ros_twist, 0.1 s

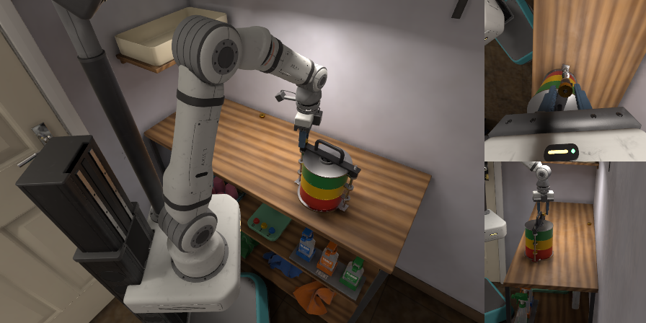R 393 320 215, 0 0 -100, 39 92 0, 35. Base. Camera 236 -379 810, -5 72 -70, 100 0 -7

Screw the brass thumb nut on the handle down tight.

twist: {linear: {x: 0.000, y: 0.000, z: 0.000}, angular: {x: 0.00, y: 0.00, z: 0.00}}
gripper: {position: 0.013}
cmd_vel: {linear: {x: 0.000, y: 0.000}, angular: {z: 0.00}}
